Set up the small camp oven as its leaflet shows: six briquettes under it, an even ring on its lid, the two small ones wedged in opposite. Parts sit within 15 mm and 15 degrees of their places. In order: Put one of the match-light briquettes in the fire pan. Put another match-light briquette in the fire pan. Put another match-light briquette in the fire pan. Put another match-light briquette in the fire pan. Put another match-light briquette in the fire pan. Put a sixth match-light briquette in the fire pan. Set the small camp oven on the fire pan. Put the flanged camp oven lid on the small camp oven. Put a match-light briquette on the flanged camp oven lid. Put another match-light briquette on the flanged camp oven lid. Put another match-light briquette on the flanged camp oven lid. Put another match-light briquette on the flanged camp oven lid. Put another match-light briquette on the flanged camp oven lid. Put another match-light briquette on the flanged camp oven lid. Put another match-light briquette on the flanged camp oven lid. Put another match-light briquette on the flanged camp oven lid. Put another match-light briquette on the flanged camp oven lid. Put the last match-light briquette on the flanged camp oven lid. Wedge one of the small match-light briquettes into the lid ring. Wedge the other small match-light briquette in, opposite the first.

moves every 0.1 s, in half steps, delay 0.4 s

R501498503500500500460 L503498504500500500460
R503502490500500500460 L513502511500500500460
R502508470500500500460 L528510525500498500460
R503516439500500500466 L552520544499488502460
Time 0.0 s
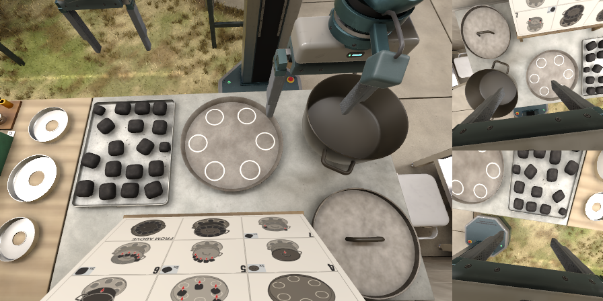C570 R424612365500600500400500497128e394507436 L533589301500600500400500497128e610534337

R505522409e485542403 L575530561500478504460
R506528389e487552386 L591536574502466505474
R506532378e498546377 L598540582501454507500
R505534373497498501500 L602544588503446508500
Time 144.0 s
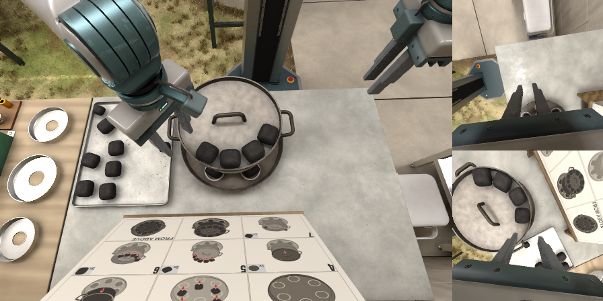C570 R465607294500600500438500422055e411545360 L577603325500600500502500400027e657550347

R366584532501554503500
R369586531499554502500e459536560
R376590530499550502500e465530557
R388598527500542500500
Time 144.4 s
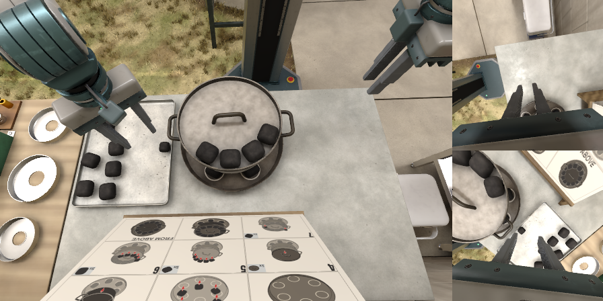C570 R442614299501600500418500443055e399550374 L577603325500600500502500400027e657550347

R413594522500532500500
R444584515
R471562508499510502500
R488534505
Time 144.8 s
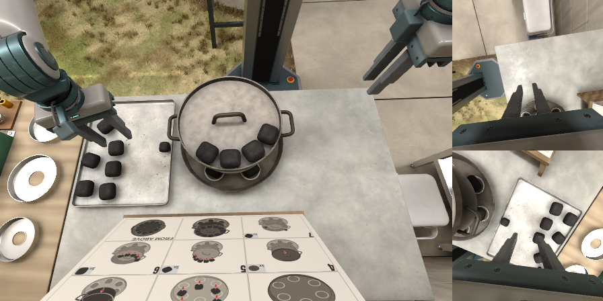C570 R420629304500600500405500470055e391556384 L577603325500600500502500400027e657550347

hold
hold
hold
hold
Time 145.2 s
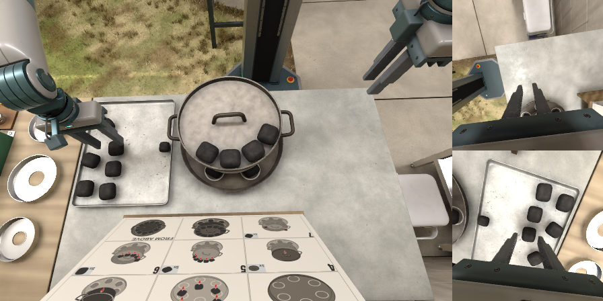C570 R409643307501600501401501484055e389561388 L577603325500600500502500400027e657551347

R502518501
R502536501500498500500
R502544501
R502540501
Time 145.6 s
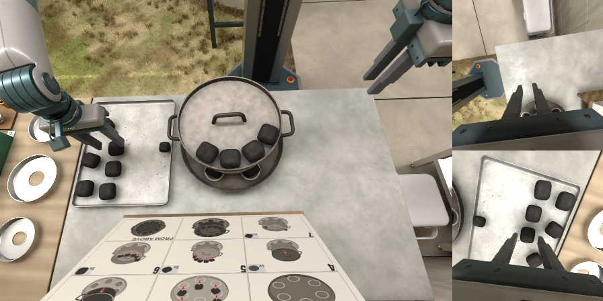C570 R408645307500600500401500485055e389562389 L577603325500600500502500400027e657551347

R503526504
hold
hold
hold
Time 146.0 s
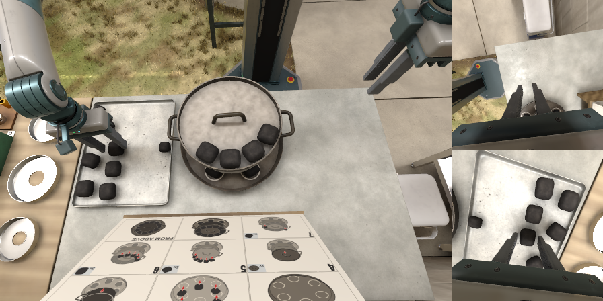C570 R408650307500600501401500484055e389564388 L577603325500600500502500400027e657551347

hold
R502496501499500502486
hold
R502496501
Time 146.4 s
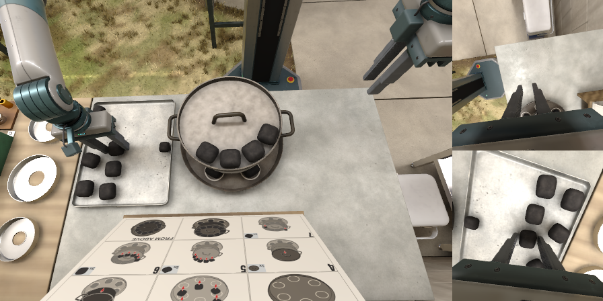C570 R408653307500600500401500484055e389565388 L577603325500600500502500400027e657551347

hold
R502498501500500500497
hold
hold
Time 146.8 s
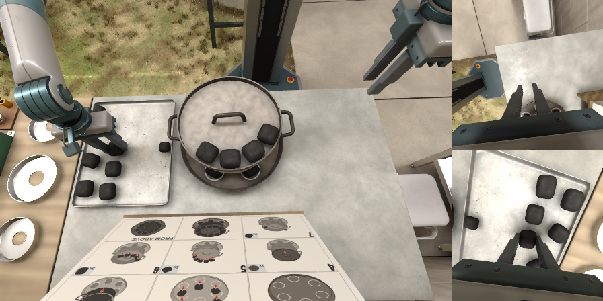C570 R408653307500600500401500484043e389565388 L577603325500600500502500400027e657551347

hold
R501472503
R505444503
R524406501498498499500e501470498
R550380498500494500500e505458494
R580370495500488500500e512452479
R608374493500482500500
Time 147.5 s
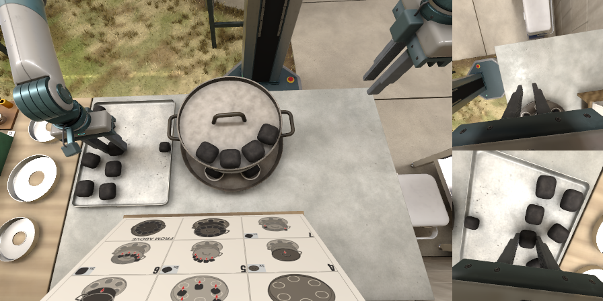C570 R408652307500600500401500484043e390565388 L577603325500600500502500400027e657551347

R624380492500478500500
R631384491502478501500
R636388491502478501500
R640392491500476500500e552452430
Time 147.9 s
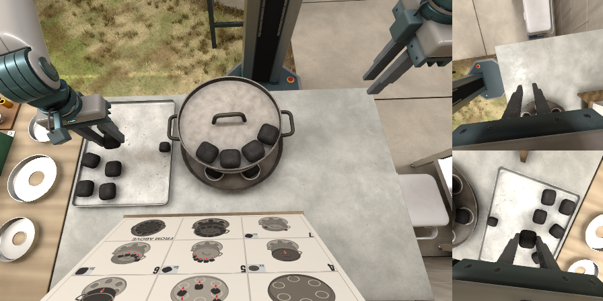C570 R416634306500600499402500480043e390559388 L577603325500600500502500400027e657551347

R648410490500476500500e562450424
R656430490501476498500e572456417
R662466488503480499500e578470414
R657502488501484498500e580488415
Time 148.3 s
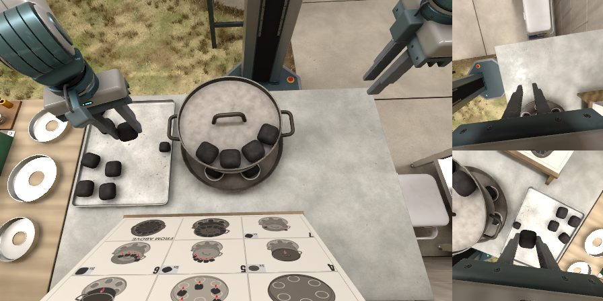C570 R437616304499600500405499468043e394552380 L577603325500600500502500400027e657550347

R617540493
R571564497500494500500
R530568502
R510554503
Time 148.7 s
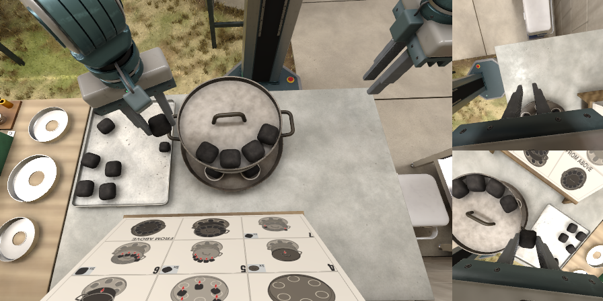C570 R462606302500600500410500456043e405545368 L577603325500600500502500400027e657550347

R503534504
hold
hold
hold
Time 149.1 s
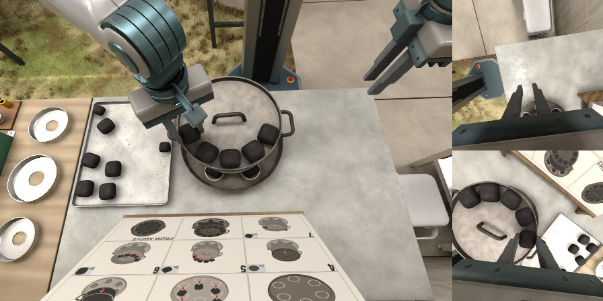C570 R473615301499600500412500453043e412547359 L577603325500600500502500400027e657550347

hold
R502500501500500500512
hold
hold
hold
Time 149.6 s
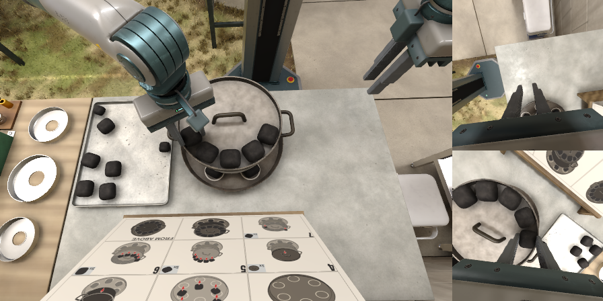C570 R474618301500600500412500453043e412549359 L577603325500600500502500400027e657550347

R501496503
R501478503
R495456502
R462438495498504499500
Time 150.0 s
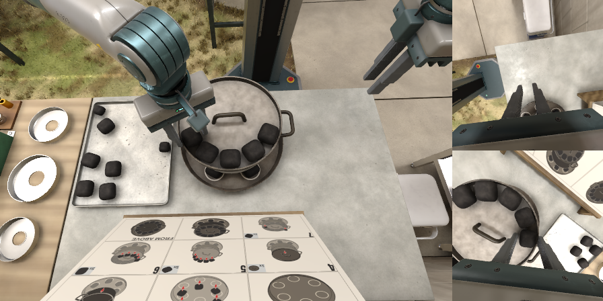C570 R474618301499600500412499453055e412549359 L577603325500600500502500400027e657550347

R425436490500508500500e473476531
R384458483500514500500e461488543
R361490478500520500500e458502544
R352526478500524500500
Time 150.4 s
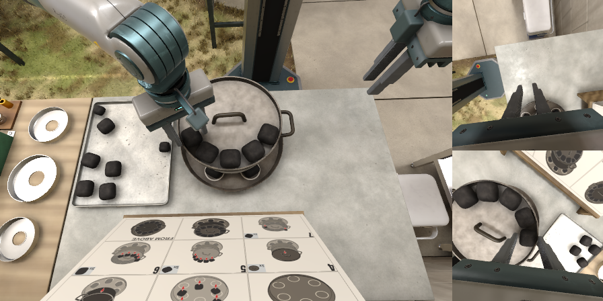C570 R474616301500600500412500453055e412548359 L577603324500600500502500400027e657550347

R352552478500526500500
R357572478500528500500
R361582478499528502500
R365588480499528502500e480538523
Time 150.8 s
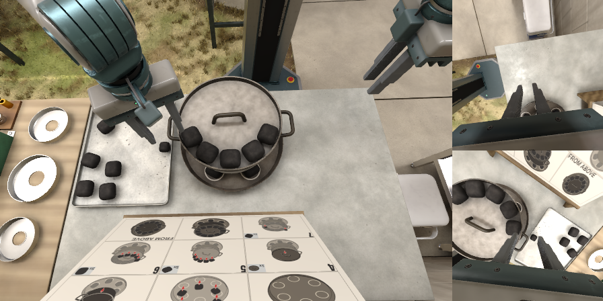C570 R458609298500600500409500459055e406546365 L577603325500600500502500400027e657550347

R368590482499528502500
R379596483499524502500
R396600484499520502500
R426594488499514502500
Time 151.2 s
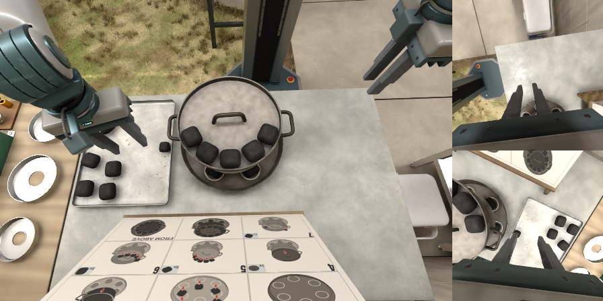C570 R435619294501600501404501473055e400552372 L577603325500600500502500400027e657550347

R456578494
R481550497496504503500
hold
hold
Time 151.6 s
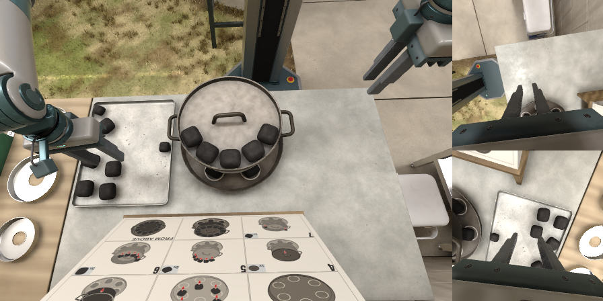C570 R415634291501600501401501487055e398559374 L577603325500600500502500400027e657551347

R501500503
hold
hold
R501516503
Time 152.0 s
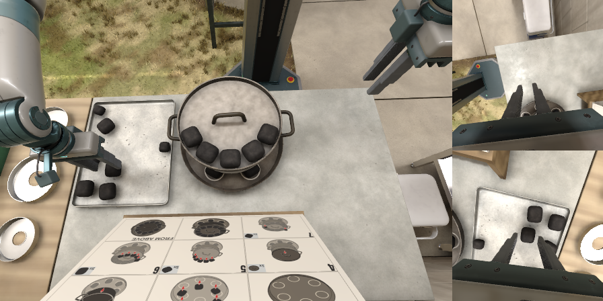C570 R409645290500600500400500491055e398563374 L577603325500600500502500400027e657551347

R501534503
R501544503e510516485
R501540503
R503526504500500500500
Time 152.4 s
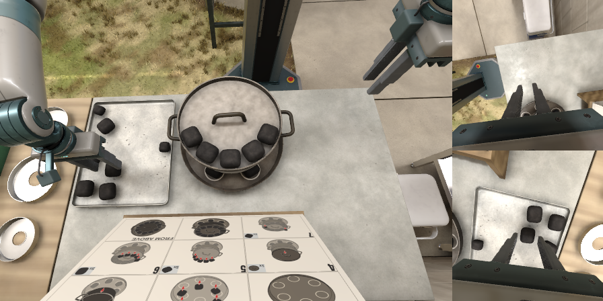C570 R409645290500600500400500491055e398563374 L577603325500600500502500400027e657551347

hold
hold
hold
hold
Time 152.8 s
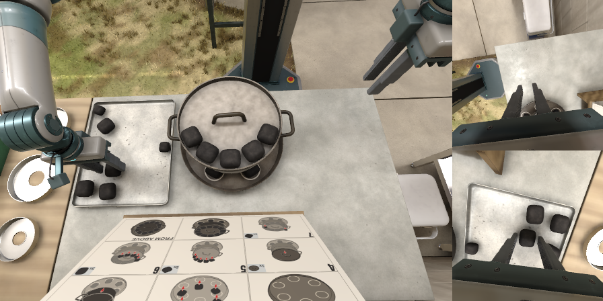C570 R409652290500600500400500491055e398565373 L577603325500600500502500400027e657551347

R502498501500500500486
hold
hold
hold
hold
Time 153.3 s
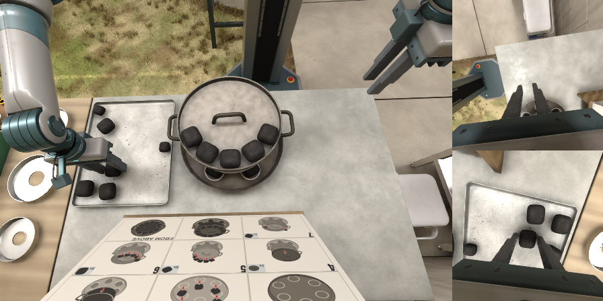C570 R409653290500600500400500491055e398566373 L577603325500600500502500400027e657551347

R501496503500500500497
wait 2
R502474501
R505446503
R521410508
R542384514500498500500
R573376525500494500500e496448509
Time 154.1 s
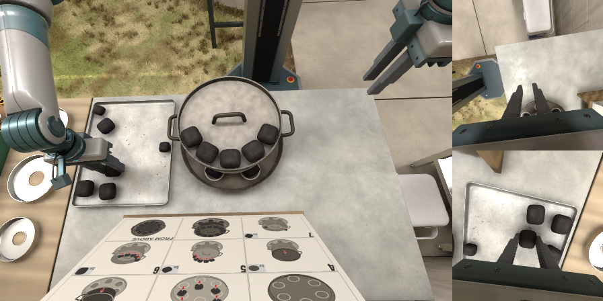C570 R409653290500600500400500491043e399566373 L577603325500600500502500400027e657551347

R598378533500490500500
R615384539502486501500
R622390542502484501500
R626392542502484501500
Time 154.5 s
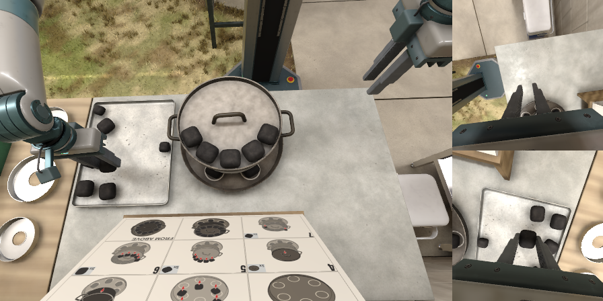C570 R413639291500600500400500490043e397562375 L577603325500600500502500400027e657551347

R628394543501482498500e523452476
R635406547501482498500
R643420548501482498500
R653446551503482499500
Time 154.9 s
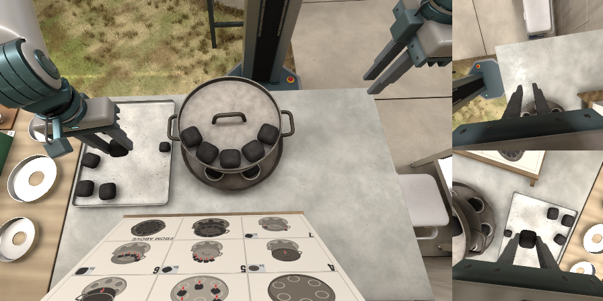C570 R430621297500600500401500483043e397554376 L577603325500600500502500400027e657550347

R659468554503482499500
R663486554503482499500e559474440
R663494554500482500500
R663496554500482500500
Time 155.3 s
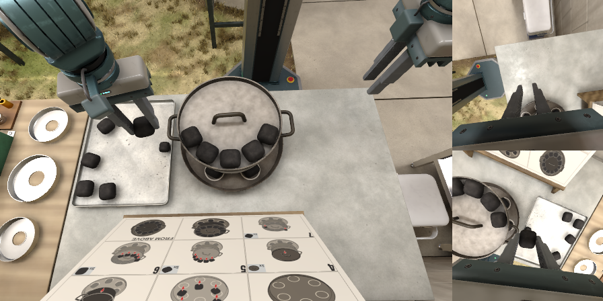C570 R451607303500600499404500473043e400547373 L577603325500600500502500400027e657550347

R664498556501482498500
R664498556501484498500
R662502555501486498500e603480426
R657514553501488498500e609484429
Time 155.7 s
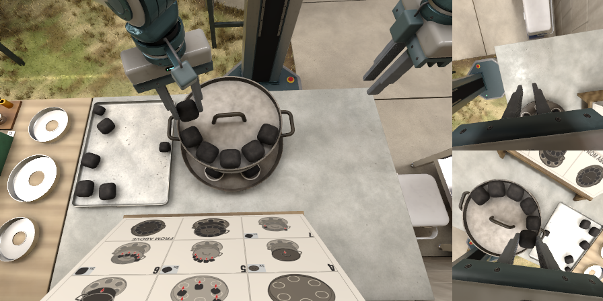C570 R477604311499600499407499464043e408542364 L577603325500600500502500400027e657550347

R643530548
R605552536
R560566523501498498500
R523564511
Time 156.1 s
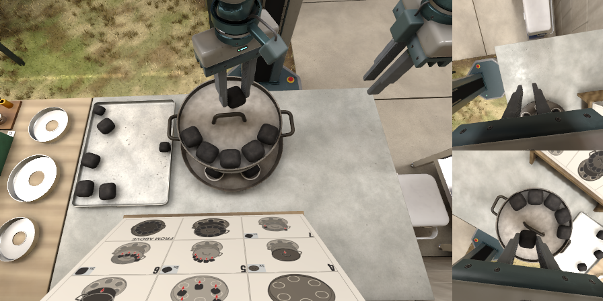C570 R503604319499600499410499456043e422539352 L577603325500600500502500400027e657550347

R506552505
R501532503
hold
hold
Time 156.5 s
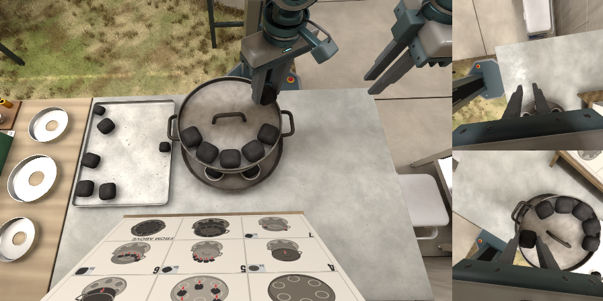C570 R519613324499600500411499454043e436540344 L577603325500600500502500400027e657550347

hold
hold
R501500503500500500512
hold
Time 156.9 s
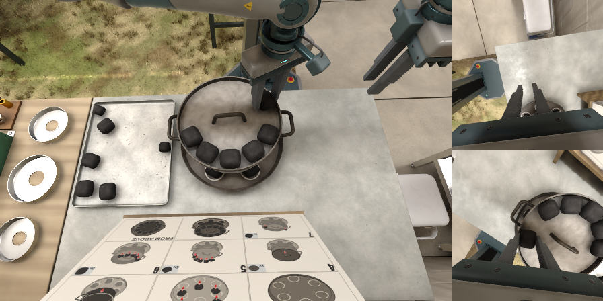C570 R519618325500600500411500454043e437544342 L577603325500600500502500400027e657550347

hold
hold
R499488502
R499466502
R479444492
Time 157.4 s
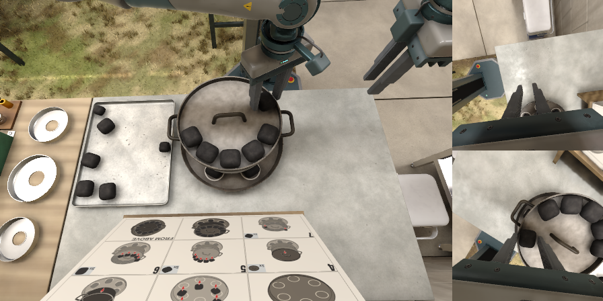C570 R519618325500600500411500454055e437544342 L577603325500600500502500400027e657550347

R445434475
R405444458500504500500e431480544
R374464444500506500500
R357482436500510500500
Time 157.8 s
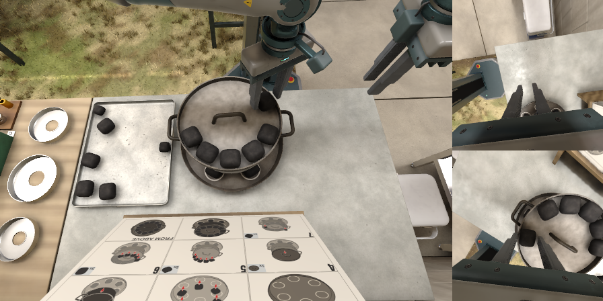C570 R519615324500600500411500454055e437543343 L577603325500600500502500400027e657550347

R349494435500510500500
R348498432499512502500
R348498432499514502500e435520550
R348498432499514502500e447514545
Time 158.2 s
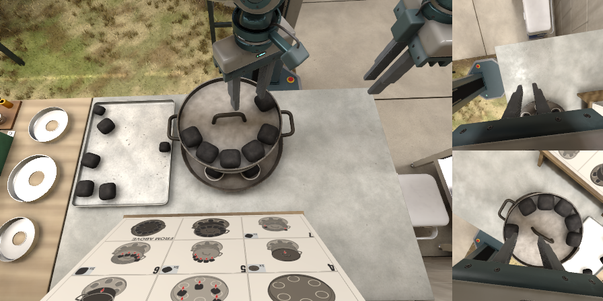C570 R505607318500600500411500455055e428540349 L577603325500600500502500400027e657550347

R348500434499514502500e456512539
R348506432499514502500e464516533
R350518433499514502500e472520524
R354536435499514502500e478528518
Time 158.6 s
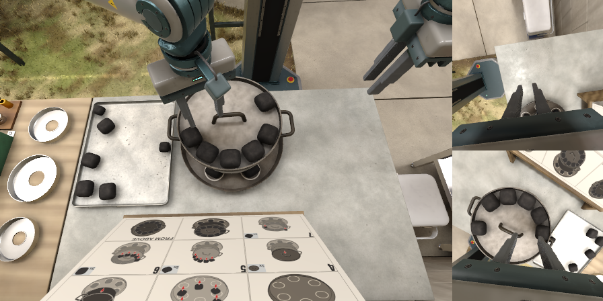C570 R480607306501600500408501461055e414543358 L577603325500600500502500400027e657550347

R357554436499514502500e488532507
R363568439499514502500e494538499
R365578438498514504500e503542490
R369580440496514503500e510538485
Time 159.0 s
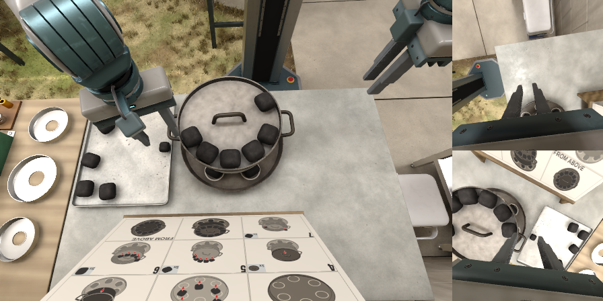C570 R456609295501600501405501469055e407546364 L577603325500600500502500400027e657550347

R371582441496512503500
R377586442496512503500
R388592447
R411596458498506504500
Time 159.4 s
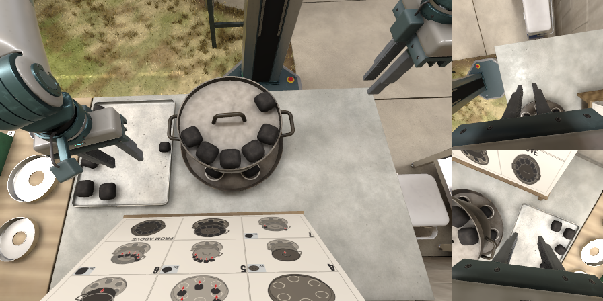C570 R433620285501600501403502476055e405551365 L577603325500600500502500400027e657550347

R444588474
R471564486
R490536493
R499514497
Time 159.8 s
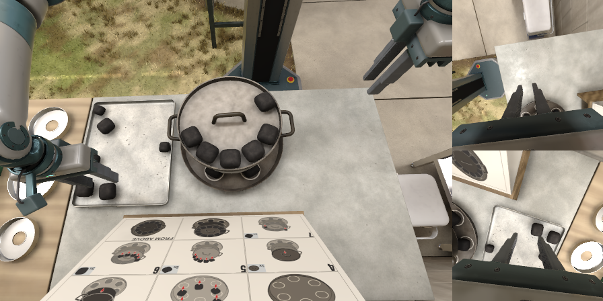C570 R414634276501600501402501482055e408558362 L577603325500600500502500400027e657551347

hold
hold
hold
R504518502
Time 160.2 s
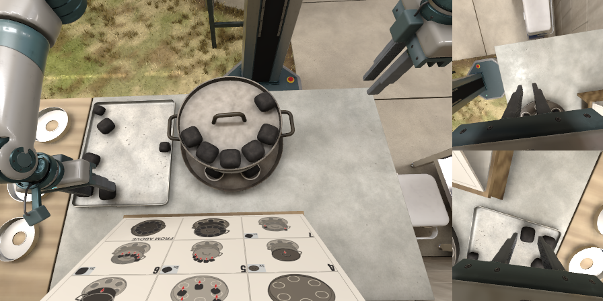C570 R408645273500600501401500483055e412565358 L577603325500600500502500400027e657551347

R503536504498498499500
R503544504
R501540503
R501524503
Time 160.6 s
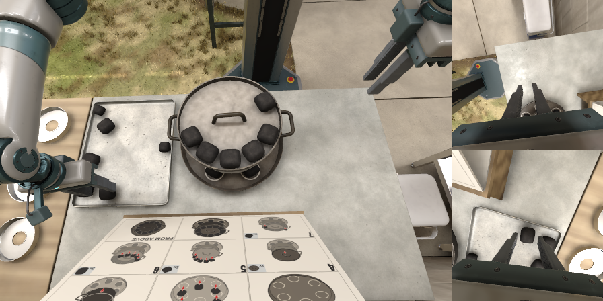C570 R408645273500600500401500483055e412565358 L577603325500600500502500400027e657551347

hold
R504502502
hold
hold
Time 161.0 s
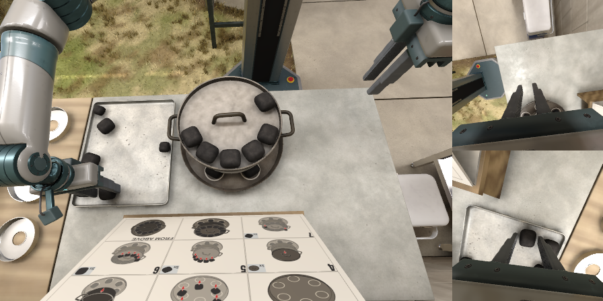C570 R408652273500600500402500482055e412569358 L577603325500600500502500400027e657551347

hold
R501496503500500500486
hold
hold
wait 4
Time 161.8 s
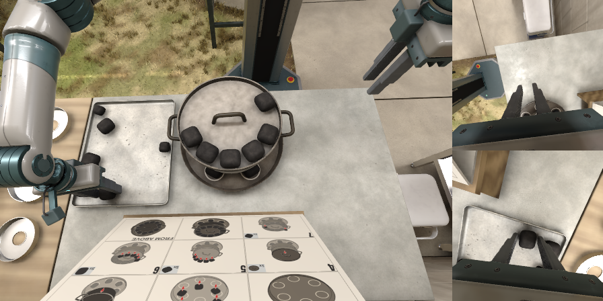C570 R408653273500600500402500482055e412570358 L577603325500600500502500400027e657551347

hold
R503498504500500500497
hold
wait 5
R503476504
